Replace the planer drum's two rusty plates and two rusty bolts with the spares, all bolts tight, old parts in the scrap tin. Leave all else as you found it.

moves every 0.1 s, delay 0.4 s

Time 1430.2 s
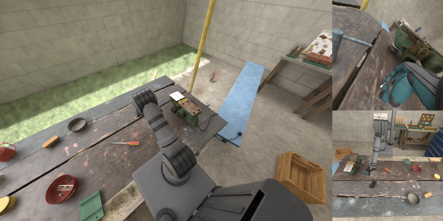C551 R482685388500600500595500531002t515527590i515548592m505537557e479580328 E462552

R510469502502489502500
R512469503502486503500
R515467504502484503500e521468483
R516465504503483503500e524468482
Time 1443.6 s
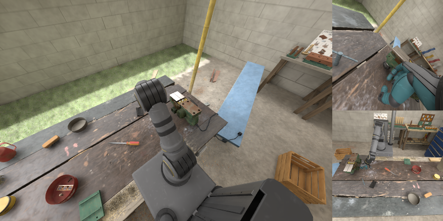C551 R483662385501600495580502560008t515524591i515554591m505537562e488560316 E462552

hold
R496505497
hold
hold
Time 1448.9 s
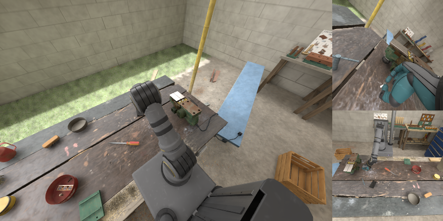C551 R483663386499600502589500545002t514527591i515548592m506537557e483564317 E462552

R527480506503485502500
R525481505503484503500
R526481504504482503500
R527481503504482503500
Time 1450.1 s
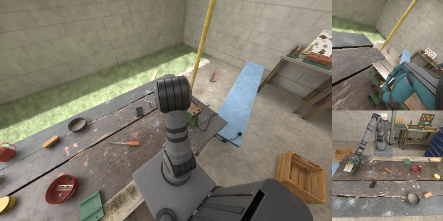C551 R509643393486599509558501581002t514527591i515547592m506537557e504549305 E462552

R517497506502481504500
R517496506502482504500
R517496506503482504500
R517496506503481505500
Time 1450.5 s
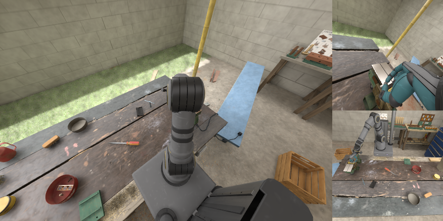C551 R514642395480598507542502591002t514527591i515547592m506537557e512549304 E462552

R517497507503481505500
R516497507502481505500
R515498507501481505500
R514499506500482505500e549530499
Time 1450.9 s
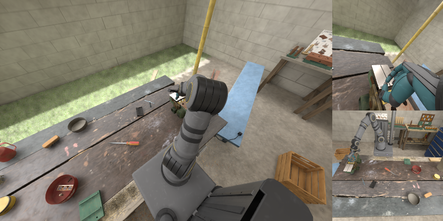C551 R519642396476597504524502597002t514527591i515547592m506537557e525550304 E462552

R513500506500482505500
R513500505500482504500
R513501505500482504500
R513502505499482504500
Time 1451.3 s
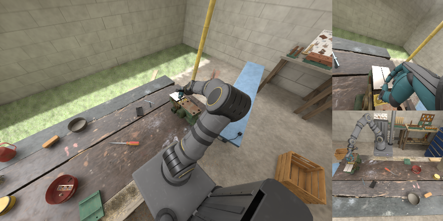C551 R523641398470595500504501600002t514527591i515547592m506537557e542556304 E462552

R512503506499481504500
R512503506499481504500
R511503506499481504500
R511504506499482504500
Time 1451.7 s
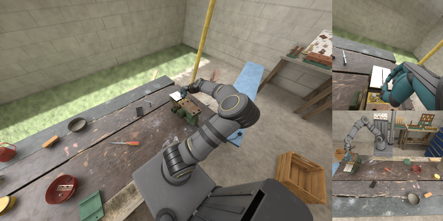C551 R527641399467594494485501599002t514527591i515547592m506537557e554565305 E462552

R511504506498482504500
R511504505498482504500
R510504505498483504500
R508504504499484504500
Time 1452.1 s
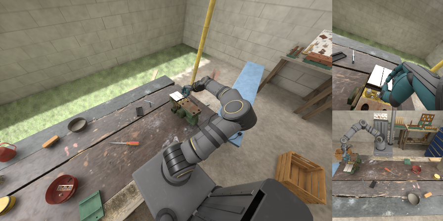C551 R530642400465593486466501594002t514527591i515547592m506537557e561575308 E462552

R507504504499486503500
R505505503499488502500
R504509502499491502500
R503513502
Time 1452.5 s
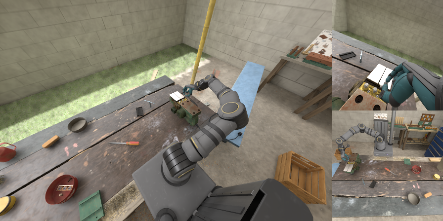C551 R534643402464591478449501586002t514527591i515547592m506537557e563584314 E462552

R502512501
R501508501500499500500
hold
hold
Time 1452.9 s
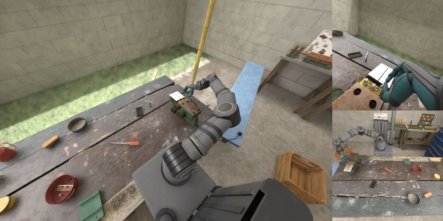C551 R536645403465589473439500579002t514527591i515547592m506537557e562590319 E462552

hold
hold
hold
hold
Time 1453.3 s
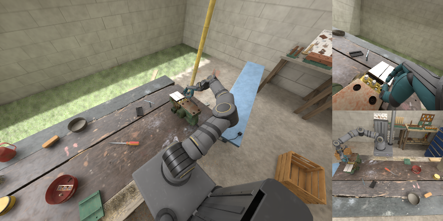C551 R536647403465589472438500578002t514527591i515547592m506537557e562593321 E462552

R498499500
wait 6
R499504501503500497500
R500508501505500495500
R500510501505500495500
R500509501
R499508500
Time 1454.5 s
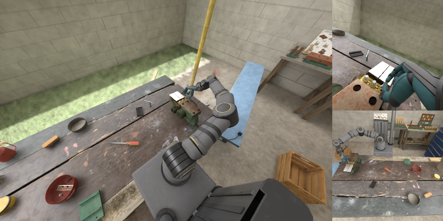C551 R536647403465589472438500578002t514527591i515547592m506537557e562592321 E462552

R499506500
R500504501
R501502502
R502502502
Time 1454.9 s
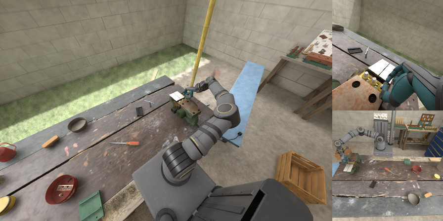C551 R536650403469592476438499578002t514527591i515547592m506537557e562592320 E462552

R501502502501500499500
R499500500505500494500
R497499499510500488500
R496498497513500482500
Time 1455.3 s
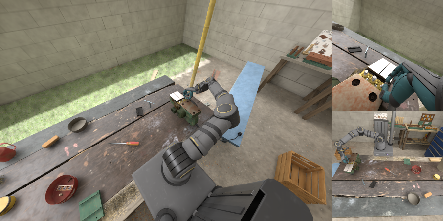C551 R536651403469592477438499578002t515527591i515547592m506537557e562592320 E462552

R495498496515500480500e501469478
R494499496516499479500
R494499496516499480500
R495499496512499485500
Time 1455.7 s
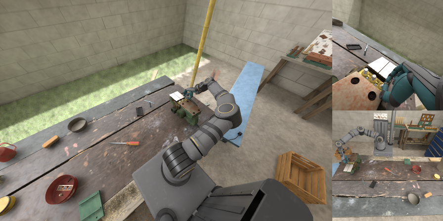C551 R537652404475595482438498578002t515527591i515547592m506537557e563591318 E462552

hold
R498500499
R499500500
hold
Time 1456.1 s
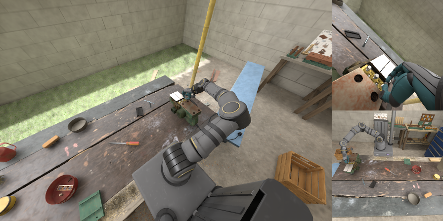C551 R536652403496600498437499578002t515527591i515547592m506537557e562582312 E462552

hold
hold
R500501500
hold
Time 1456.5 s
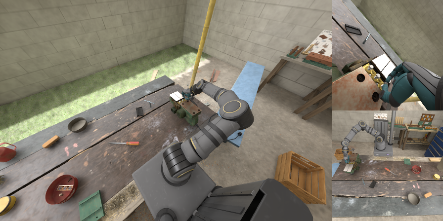C551 R536652403501600502437499577002t515527591i515547592m506537557e562578310 E462552

hold
R500501500
hold
hold
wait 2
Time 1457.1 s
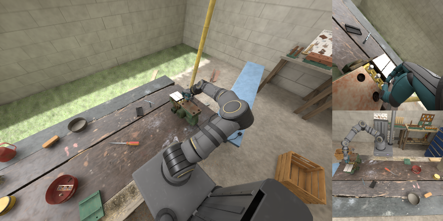C551 R536652403501600502437499577002t515527591i515547592m506537557e562578310 E462552

R499501501
hold
R499502500
Rt501503499i501497498
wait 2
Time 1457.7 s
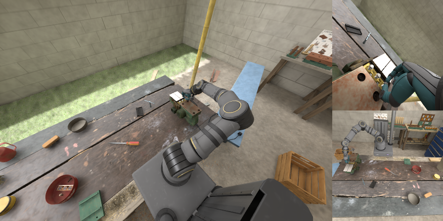C551 R536652402501600502437499577002t515528591i515547592m506537557e562578310 E462552

R499501500500515500500
R499501500500530499500
R499502500500543498500
R499502500500549498500
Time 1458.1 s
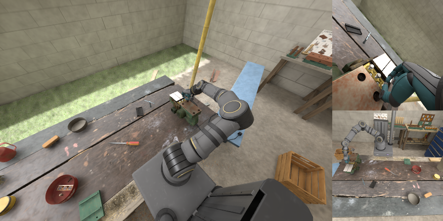C551 R536653403501600502437499578002t515527591i516547591m506537557e562578310 E462552

R499502500500549498500
R501501501501547498500i500496499
R502499501502545498500m500500499e413475517
R503498502502543498500
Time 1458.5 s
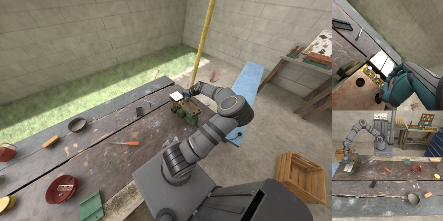C551 R536653403502600501455500589002t514528590i516548591m506537557e556571311 E462552

R502497502503541498500i500498499
R502496502502531498500t500501500i500499500
Rt499500499i500501500m500500501
R501496502502509498500t499499499i500502500
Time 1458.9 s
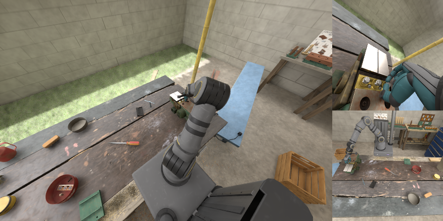C551 R536654402504600498503502600000t514529588i516546591m506537557e531558316 E462552

Rt500498500i500503500
Rt499497500i499504500
Rt499497499
Ri500502500
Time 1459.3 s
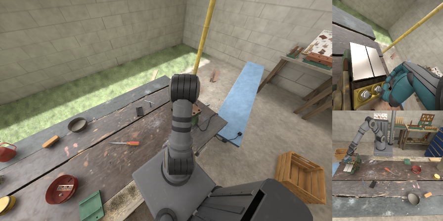C551 R536653402505600498537500593000t515529589i516546591m506537556e513556319 E462552

Rt499498499i500501500
Rt499499499
hold
hold
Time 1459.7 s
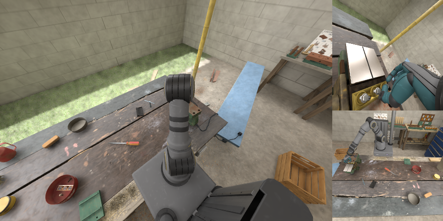C551 R537653402506600499540499592005t515526590i515550591m506537557e510557319 E462552

R500491500t499500498e508496494
R499483500t499501498e510493490
R500477501t500501499i500501500e510492488
R499479501t501501501i500503500m500500503
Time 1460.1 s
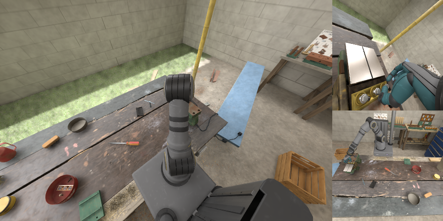C551 R536653402506600499540499592007t514524589i515551591m506537557e510557319 E462552

R499485501t501501502i499503501m500500504
R499491500t501500502
Rm500500503
hold
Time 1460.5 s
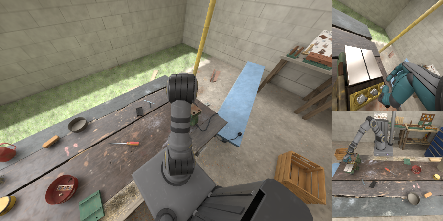C551 R536649403506600499540498592007t513525588i515551591m506537557e512555317 E462552

hold
hold
hold
hold
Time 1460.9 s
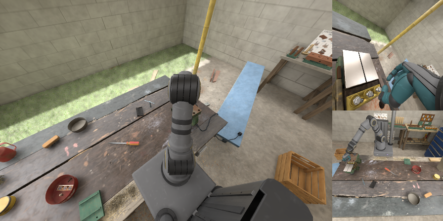C551 R536646403506600499540498592007t515525590i515554592m506537561e513554315 E462552

hold
Rt500499502i500502502
Rt500493508i499509509m499501510
Rt500482514i501521514m498509528
Rt499472512i502530510m499533540
Rt500472506i504524504m500550533
Rt498480501i505513500m501540517
Ri504506499m502525503
Rm501511499
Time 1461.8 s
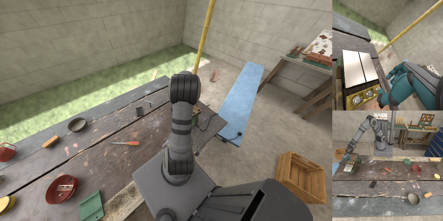C551 R536646403506600499540499592026t515515601i514568604m504539580e513554315 E462552

hold
R496499501t500506501i501497501m500496500
R484496503t500512501i500492500m500488500
R467493505500500501500t500515501i500489500m500487500
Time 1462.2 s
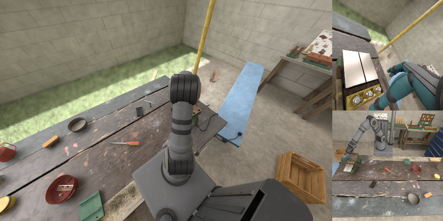C551 R536646403506600499540499592080t513490604i519588605m505585605e513554315 E462552

R446491508t500513500i500491499m500488500
R429491510500500502500t500511500i500491499m500488500
R417493511500500502500t500513500i500488500m500488500
R412498511500500502500t500513500i500487500m500488500
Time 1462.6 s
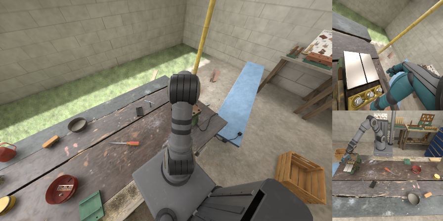C551 R534645403506600499540499592070t513498605i520581606m505581605e513554315 E462552

R411506511500500502500t500512500i500488500m500489500
R413516511500500502500t500503500m500495500
R418530510501501502500t500503500i500495500m500495500
R423542510501501502500t500499500i501500500m500499500e462532523
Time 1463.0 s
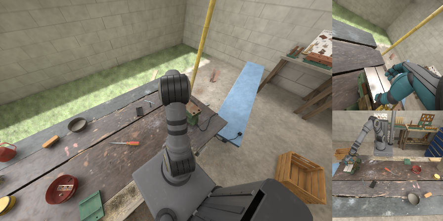C551 R514643406504600499540499592042t513512605i520569605m505566605e506554314 E462552

R429550509501501502500t500505499i500499500m500497499
R435551508501501502500t500502500i500498500m500499500
R446544506501501502500t500503499i500498500m500498500
R458534504t500504499i500498500m500498500
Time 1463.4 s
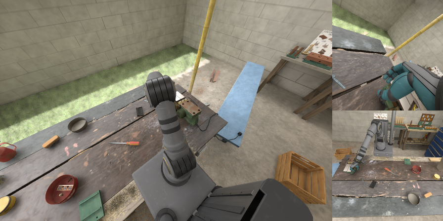C551 R488648409502600499541500591026t513519605i520559605m505558605e495559318 E462552

R474521502500501501500t500501500m500499500
Rt500499500m500501500
R495504501t500498501
hold
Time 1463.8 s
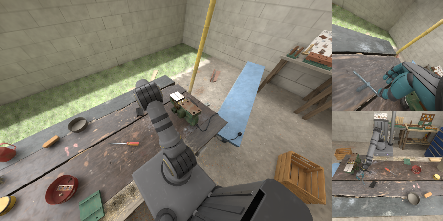C551 R469662411501600499542500591022t513522604i520557605m505556605e484570325 E462552

hold
hold
hold
hold
